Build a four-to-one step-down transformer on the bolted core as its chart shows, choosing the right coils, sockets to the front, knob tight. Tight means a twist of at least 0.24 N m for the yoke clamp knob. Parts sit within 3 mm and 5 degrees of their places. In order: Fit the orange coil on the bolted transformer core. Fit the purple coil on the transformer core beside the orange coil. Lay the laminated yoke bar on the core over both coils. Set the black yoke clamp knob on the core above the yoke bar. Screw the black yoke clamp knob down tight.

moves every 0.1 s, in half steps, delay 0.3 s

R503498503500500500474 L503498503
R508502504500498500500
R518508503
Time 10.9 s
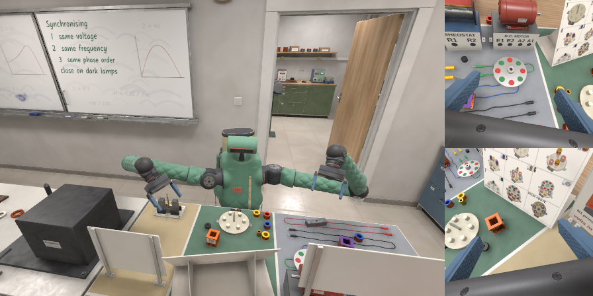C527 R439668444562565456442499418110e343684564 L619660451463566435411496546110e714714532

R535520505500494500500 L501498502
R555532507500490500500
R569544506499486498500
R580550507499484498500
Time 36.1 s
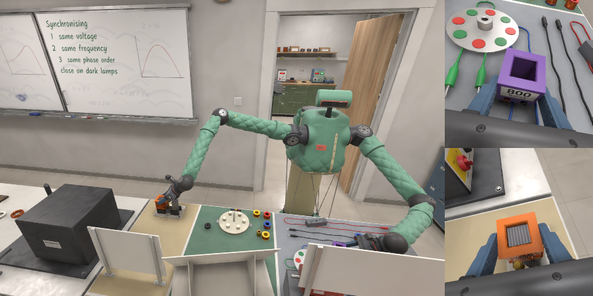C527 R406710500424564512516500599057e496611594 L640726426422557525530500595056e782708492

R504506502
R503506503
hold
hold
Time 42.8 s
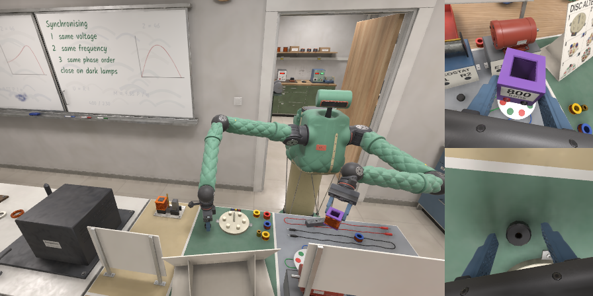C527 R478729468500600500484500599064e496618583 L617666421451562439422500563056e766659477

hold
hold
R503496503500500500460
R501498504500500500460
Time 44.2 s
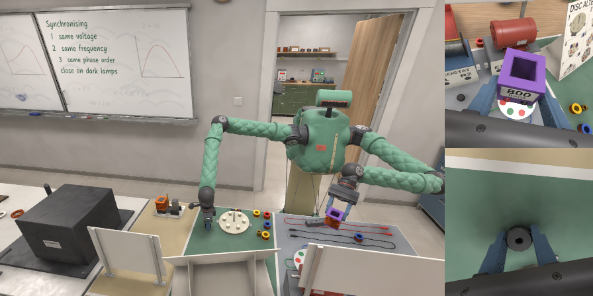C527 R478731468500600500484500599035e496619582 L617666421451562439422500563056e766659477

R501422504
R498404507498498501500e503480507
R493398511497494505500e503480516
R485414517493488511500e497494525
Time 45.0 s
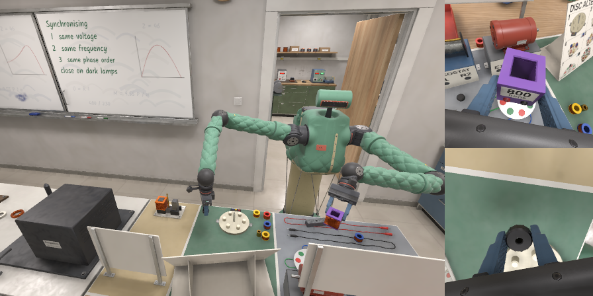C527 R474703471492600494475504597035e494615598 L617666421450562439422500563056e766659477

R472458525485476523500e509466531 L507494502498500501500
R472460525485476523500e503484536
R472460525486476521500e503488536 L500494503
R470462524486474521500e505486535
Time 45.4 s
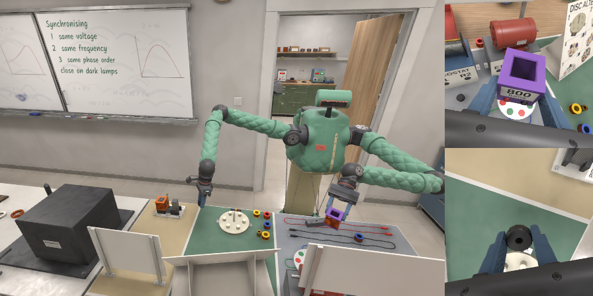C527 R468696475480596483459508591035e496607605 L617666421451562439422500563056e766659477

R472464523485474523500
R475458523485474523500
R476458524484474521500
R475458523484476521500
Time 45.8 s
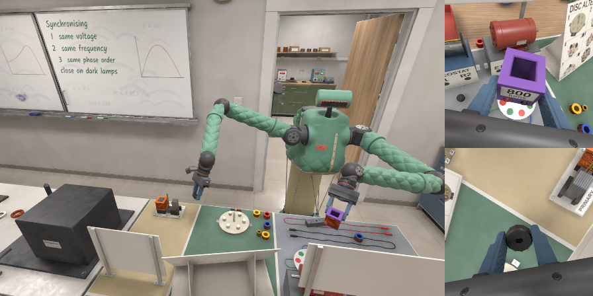C527 R461688480470589467441509580035e498600617 L616666421450561439422500563056e766660477

R475460523485476523500
R475458523485476523500e500508536
R478462520487478518500e494522538
R481468518488482514500
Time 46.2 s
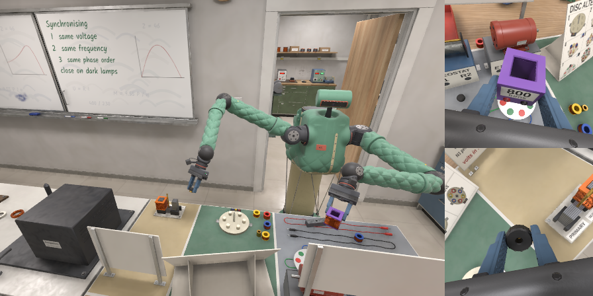C527 R454679485463577449424505564035e503593631 L617665421450561439422500563056e766660477

R488478514492488512500 L503496503
R496484508495492507500
hold
R501494502498500501500
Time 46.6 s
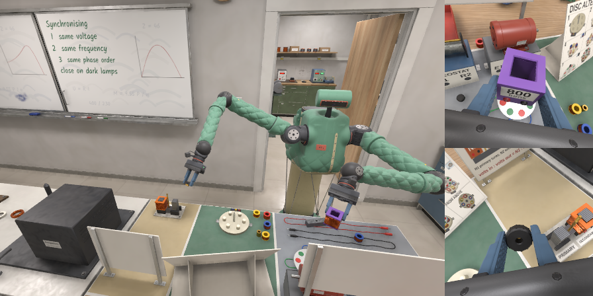C527 R450673489462569438415501553035e504593639 L616666421450561439422500563056e766660477

hold
hold
hold
R503496503
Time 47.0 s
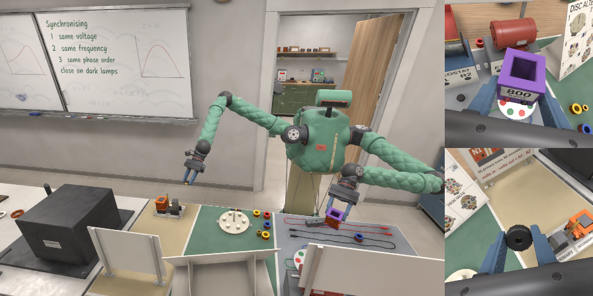C527 R449672489462567436414500552035e504593640 L617666421450561439422500563056e766660477

hold
R503498500
hold
R504496502
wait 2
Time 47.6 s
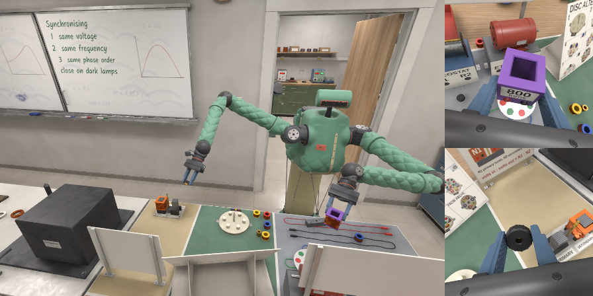C527 R450673489462567436414501552035e504593640 L617666421450561439422500563056e766660477

hold
B500498499
B499494498
B498491496
B498487494
B498482492
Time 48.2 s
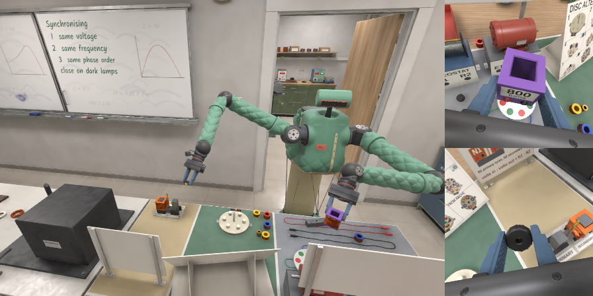C527 R449673489462567436414500552035e504593640 L616666421450561439422500563056e765660477

B497478491
B496475489
B496472488
B495469486
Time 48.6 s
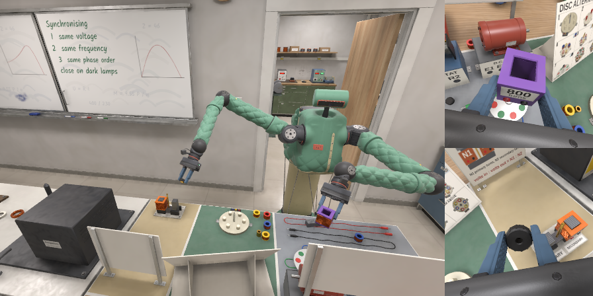C527 R439673496460567437416500554035e496593646 L605666424449561440424500565056e753660476

B495466485
B494463483
B494461482
B493457481
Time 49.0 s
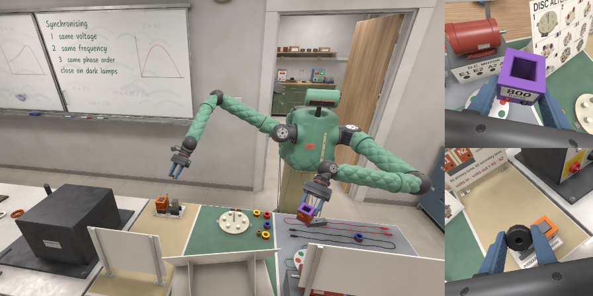C527 R422673508458567439418500557035e483593657 L584666430447561442426500568056e733660476

B493456481
B493455480
B493453479
B493453479
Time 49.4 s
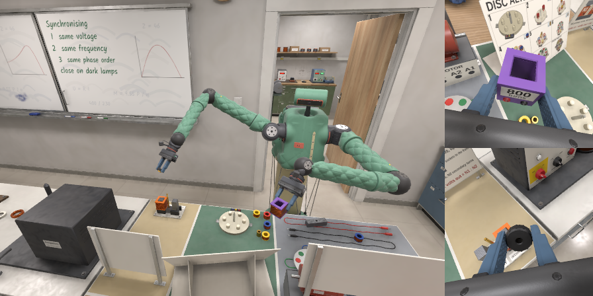C527 R398673526455567441421500561035e467593672 L556666439444562445430500572056e706660477

B492451478
B492452479
B492453479
B492452478
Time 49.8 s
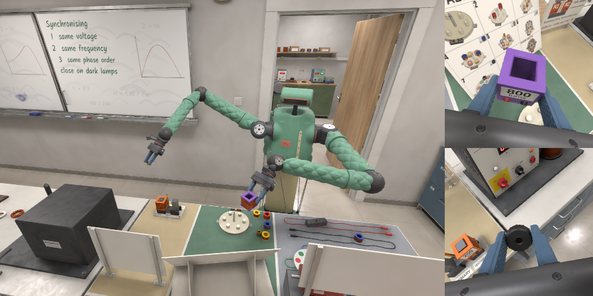C527 R371673548451567444425500566035e450593690 L523666452440561449435500576056e676660480

B493452479
R501498502 B493455481
B493456480
B493458481
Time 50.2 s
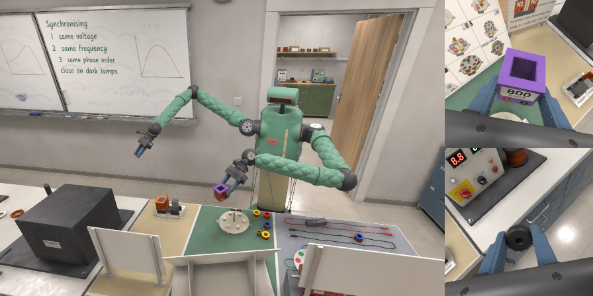C527 R346673573448567447429501571035e434593709 L491666467437561452440500580056e646660485

B494461483
B494462483
B494465484
B495469486
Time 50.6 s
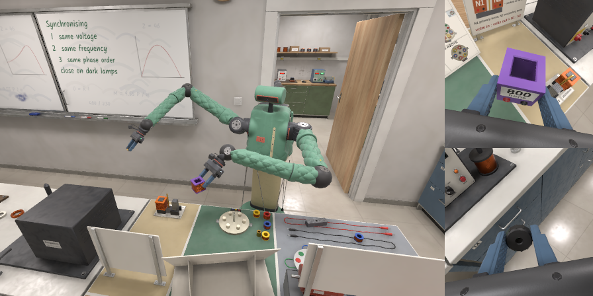C527 R324673597445567450434501575035e420593727 L463666482434562456445500583056e619660491

B496471488
B496474489
B497478490
B498482492
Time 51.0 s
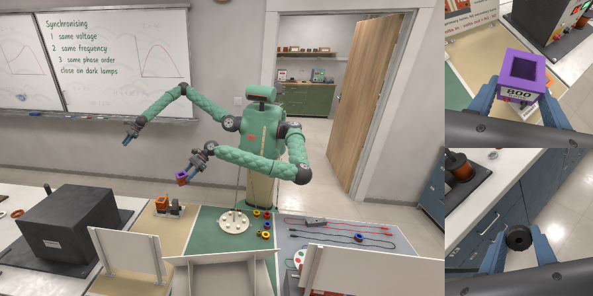C527 R310673614443567453437501578035e413593738 L444666494433562459448500586056e603660496

B498485493
B498490495
B499494497
hold
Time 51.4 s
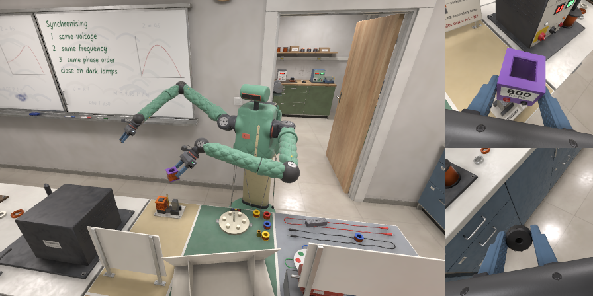C527 R299673628441567455439501580035e405593750 L429666504431561461451500587056e587660501

hold
hold
hold
hold
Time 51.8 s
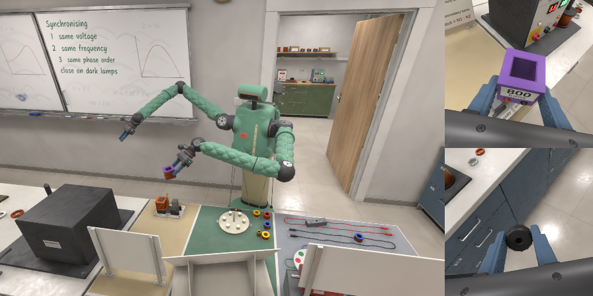C527 R297673632441567455440501580035e404593751 L426666506431561462452500588056e585660501

hold
hold
hold
L504498499498496501500
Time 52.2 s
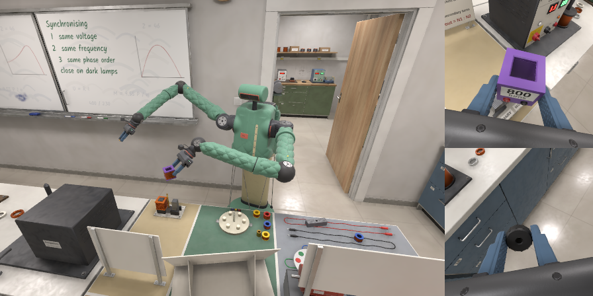C527 R296673632441567455440500580035e404593751 L426666506431561462452500588056e585660502

R504496502 L504502499498490501500
L503508497498484501500
L503512495498476501500
L504516492500470503500
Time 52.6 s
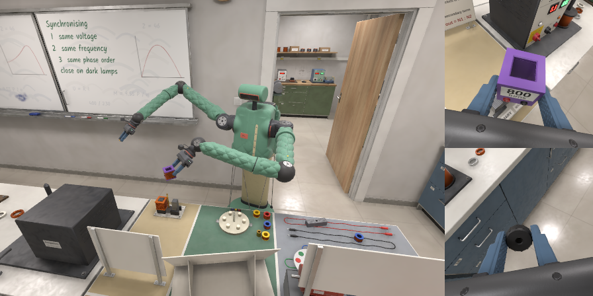C527 R297673632441567455440500580035e404593751 L426666506432561460450501586056e584660502

L505520491500464503500
L507522489498462501500
L507524489497462503500
L507524489497462503500
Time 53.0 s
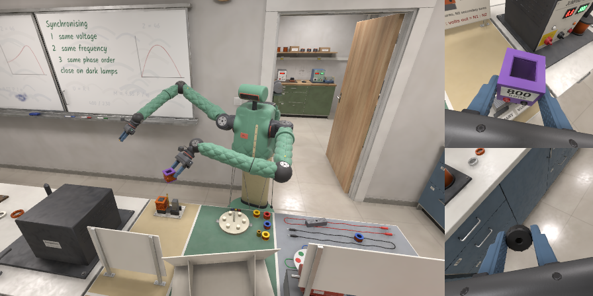C527 R297673632441567455440501580035e404593751 L426670504440560447434500575056e579662503

L507522492498462501500
L508522494498462501500e445492518
L508524494498462501500e447464517
Re485514491 L507520492498464501500e448442519
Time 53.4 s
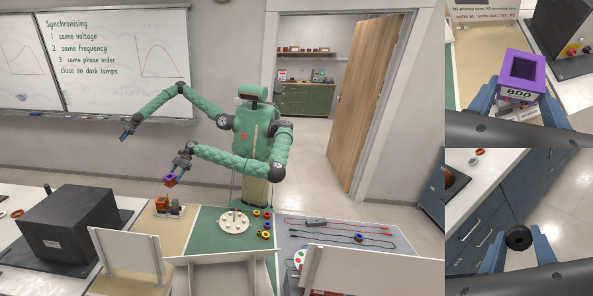C527 R297673632441567455440500580035e404593751 L427676502457559432415500553056e570664506

L508522494498464501500e448436519
L507536497498472501500e452446520
L507550497498480501500e463464517
L504556499e470494514
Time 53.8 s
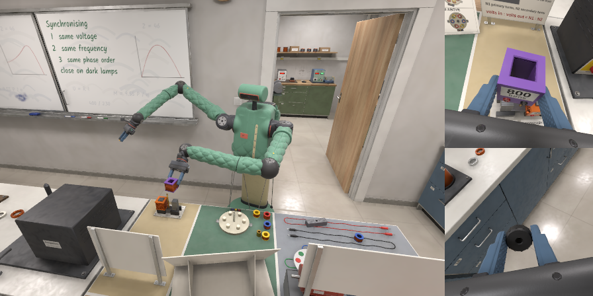C527 R297673632441567455440501580035e404593751 L428682500478558422404500527056e561653509

L503548500
L505540503500500500500
L504522502
L503510503
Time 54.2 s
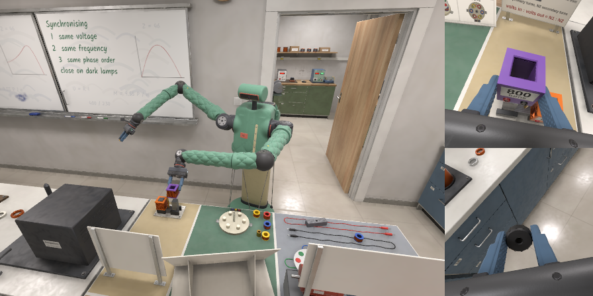C527 R297673632441567455440501580035e404594751 L428694499487558419401499515056e558649511

hold
hold
hold
hold
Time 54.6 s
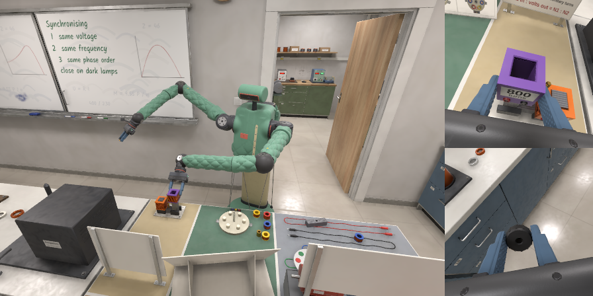C527 R297673632441567455440500580035e404593752 L428700499487558419401499515056e557651511

hold
L504496502497500500500
L505500503
L505502503499498498500
L504504502
L504506502
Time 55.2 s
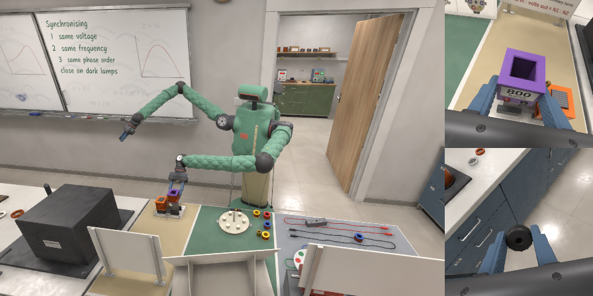C527 R297673632441567455440500580035e404593751 L428700499487557419401500515056e557651511

L504508502
L504506502
L503508500
L503508500
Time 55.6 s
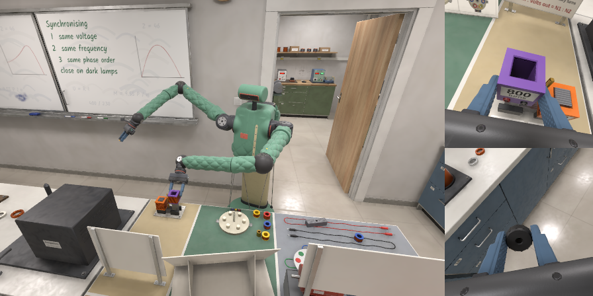C527 R297673632441567455440501580035e404593751 L429702499489557419401500514056e557653511

L503508500
L503506500
L503506500
L503506500
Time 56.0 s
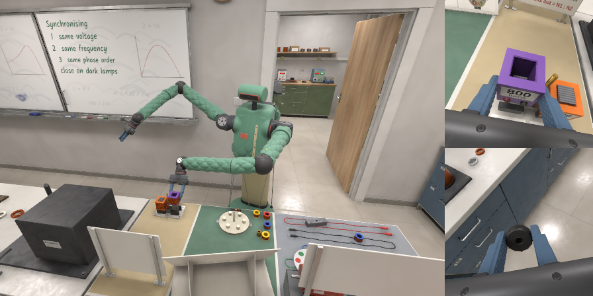C527 R297673632441567455440501580035e404593751 L429705499489558419401501514056e557654511

L503506500
L503506500
L503506500
L503506500
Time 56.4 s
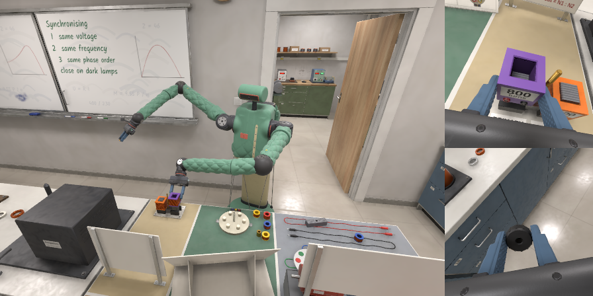C527 R297673632441567455440500580035e404593751 L429707499489558419401501514056e557655511

L503508500
L503508500
L503506500
L503506500
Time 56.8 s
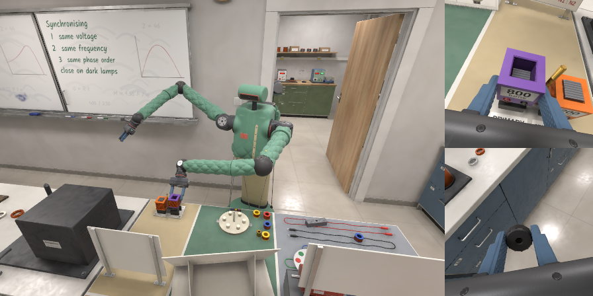C527 R297673632441567455440501580035e404593751 L429710499489557419401500514056e556657511

L503508500
L503508500
L503508500
L503506500
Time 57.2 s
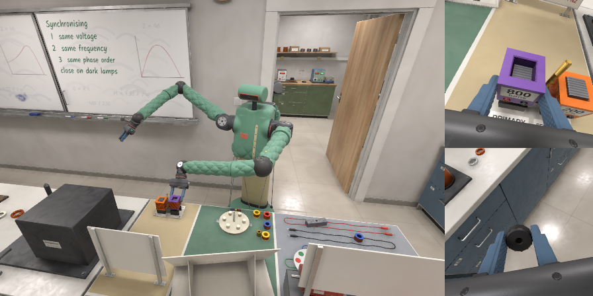C527 R297673632441567455440500580035e404593751 L429712499489557419401500514056e556658512

L503506500
L503506500
L503508500
L503506500
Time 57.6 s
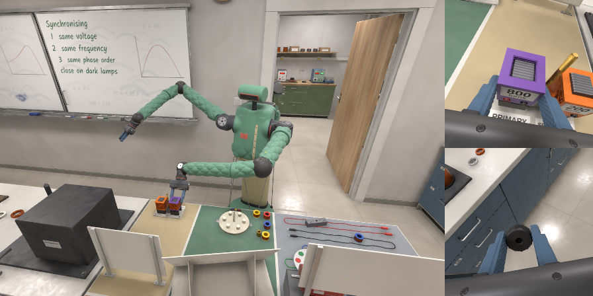C527 R297673632441567455440500580035e404593751 L429715499489557419401500514056e556660512

L503506500
L503506500
L503508500
hold
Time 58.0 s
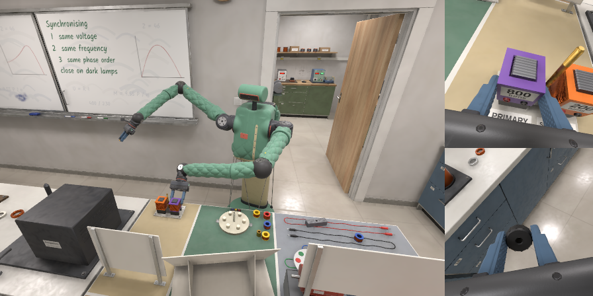C527 R297673632441567455440501580035e404593751 L429716499488557419401500514056e556661512

L503496500500500500500
hold
hold
hold
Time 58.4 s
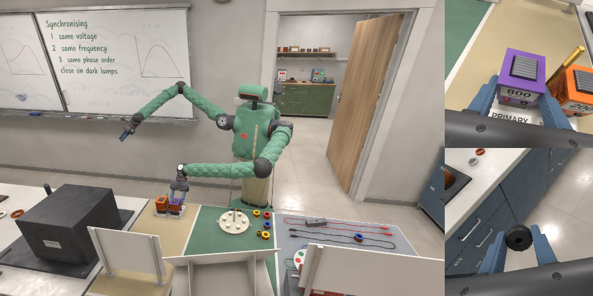C527 R297673632441567455440500580035e404594751 L429716499488557419401500514056e556661512

hold
L503498500500500500516
R504496502
hold
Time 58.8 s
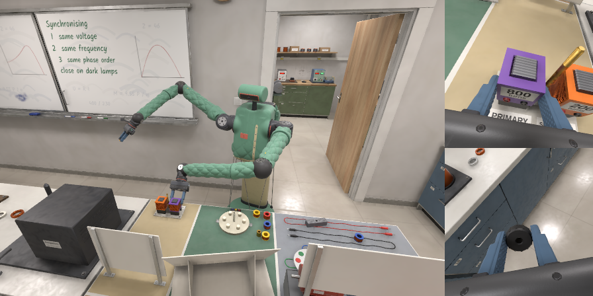C527 R297673632441567455440500580035e404593751 L429716499488557419401500514056e556661512

hold
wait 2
R507496499500494500500 L503484510e481480508
R513498494500488500500e485516491 L504468517e479452509
R521500491498480501500e486526501 L506450526e481452508
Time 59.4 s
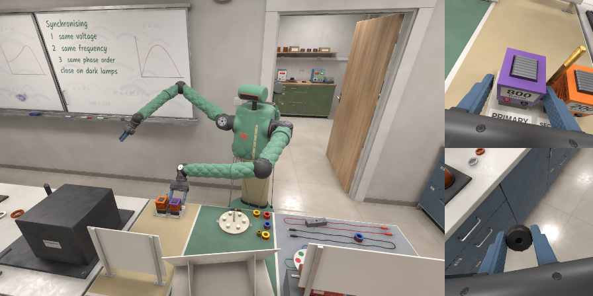C527 R297673632441567455440501580035e404593751 L429717499488557419401500514072e556661512

R528504487498472501500e484528500 L507438531e487466506
R533502484498466501500e479568522 L505420522e489464506
R536504484500462500500 L508404509500500500488
R536506481498462501500 L517400502500502500500
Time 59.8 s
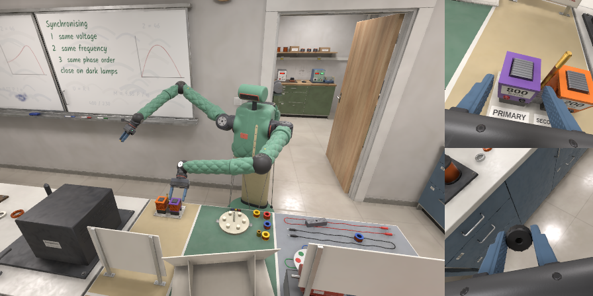C527 R300674630446567448431501573035e405594753 L429709503488557419401500514072e555650512

R538504480498462501500 L532406498500506500500
R540502476500462500500 L565444491500512500500
R541502475501460502500 L594478483500516500500
R543502473500462503500 L606502482500518500500e606496466
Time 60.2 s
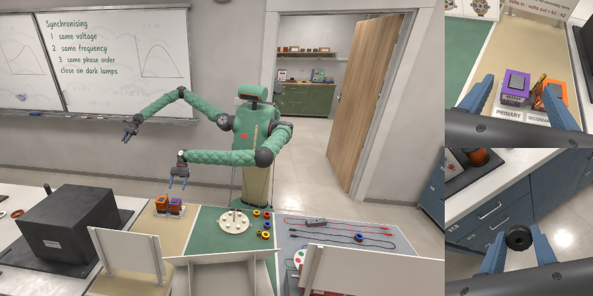C527 R306676627460566437416501554035e403608760 L431692505488557419401500515062e558642511

R541502472498462501500 L606510484500518500500e610498471
R540502473500462500500 L602512487502518499500e609506476
R540504470502462499500 L606512484502520499500e620512480
R541502467500462500500 L604510486502520499500e622510486
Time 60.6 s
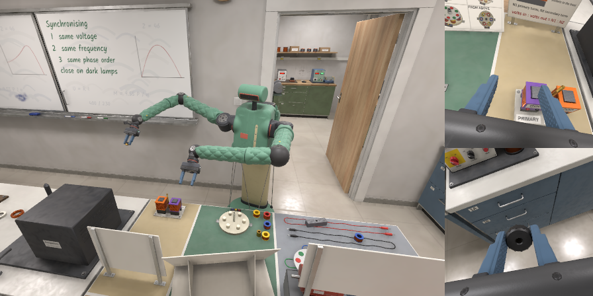C527 R315677620481566427403499524035e399625763 L451685502477557421404500528060e585636502

R544502465500462500500 L607512486502518499500e623506493
R545500461500462500500 L607512486500518500500e624508501
R546500458503462500500 L606510484500518500500e629510507
R546498452503462500500 L606510484502520499500e632514514
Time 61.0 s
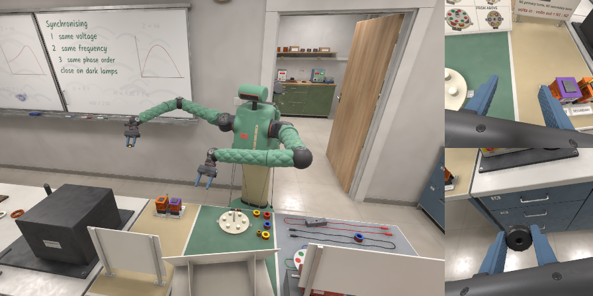C527 R323678613504566425400500495035e393634758 L473688498466558426409501542060e614637499

R550498450501464502500 L604510486502520499500e631514523
R550498447501464502500 L604510486500518500500e625514531
R550498441503462500500 L605510487500518500500e631516538
R551494436503462500500 L604510486502520499500e626510548
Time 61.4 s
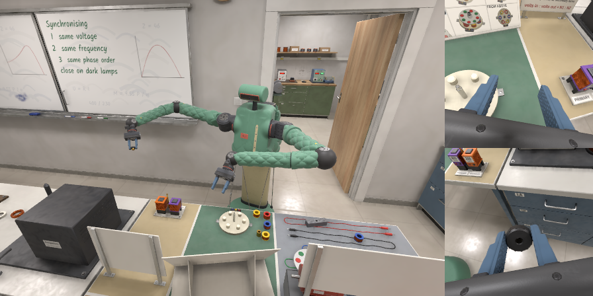C527 R333679603525567430406500467035e386641748 L496691494456558432416501555060e645639502

R553496429501462502500 L607512486502520499500e628512556
R555492422503464503500 L605510487500518500500e620514563
R556490419503464503500 L604510488500518500500e611512567
R558492412503464503500 L608512488502520499500e614512578
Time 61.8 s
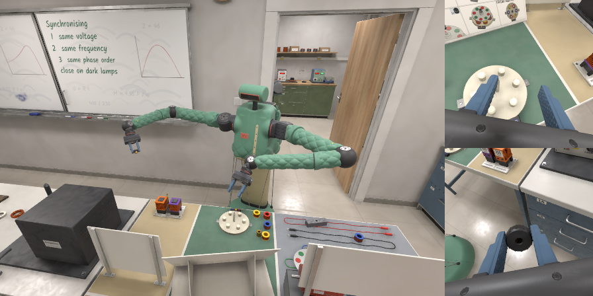C527 R344679589543568441419500441035e378651731 L519694491447559439425501566060e676642513

R555488409504468505500 L607510486502520499500e602506579
R554490411504470505500 L605510487502518499500
R554486408501470504500 L607510486500520500500
R551488407501472504500 L608512488500520500500
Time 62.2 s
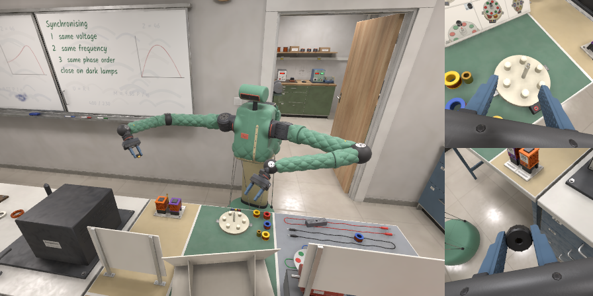C527 R356678570556570456438500422035e371661707 L542697488439559447435501576060e703644530

R549484404502476506500 L606510489502520499500
R547484406502478506500 L605510487502520499500
R547486408502480506500 L605510487500518500500
R544486411502480506500 L606510489500520500500
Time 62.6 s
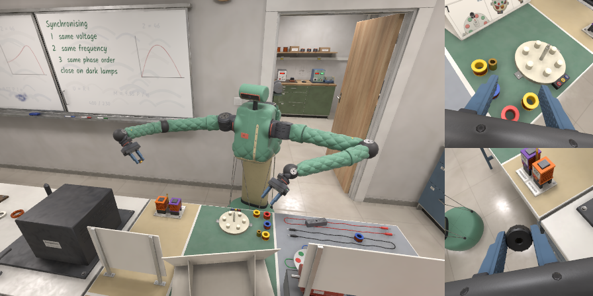C527 R365676552561572468455499411035e369665687 L562699485433559456446501584060e719647546

R538486423501482504500e521492388 L604510488500520500500
R529490443501488504500 L604510488500520500500
R516492466500494503500 L603510491502520499500
R507494487 L603508491502520499500e517516543
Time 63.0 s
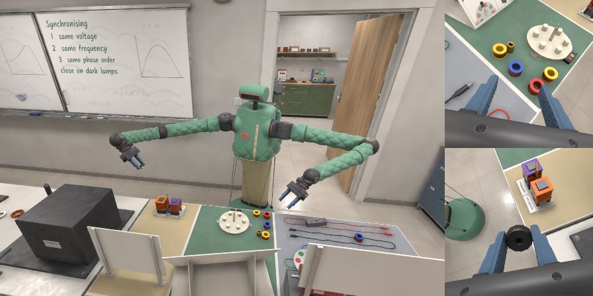C527 R375673528563576481472500404035e372666654 L588702481427560468460501592060e735654570

R502498499500498500500 L603510491500520500500e513518536
L599516489499520498500e509514524
R498498501 L589526490500518497500e503508510
L562544491502512499500
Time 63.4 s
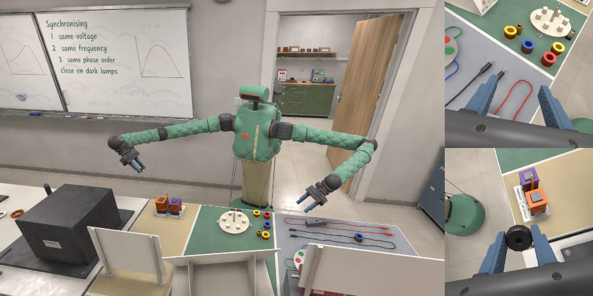C527 R379672521562577485476500403035e374665648 L611705478423560479474500597060e741659583

L533556494500508500500
L509552498
L498534501
L495516504
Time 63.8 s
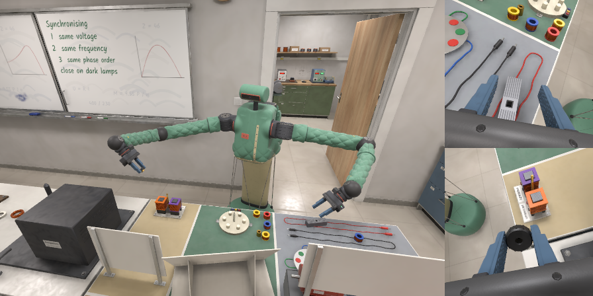C527 R379672521562577485477500403035e374665648 L628713475421560488485500599060e742660585

hold
hold
hold
hold
